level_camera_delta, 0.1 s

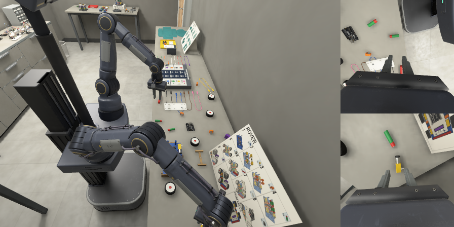R 176 770 125, 0 100 0, 89 0 -46, 40. L -57 661 799, 0 100 0, -96 0 26, 26. Base. Camera 853, 3 71 70, 100 -4 0

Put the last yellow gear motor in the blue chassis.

R500503500 L500500500 B500500500
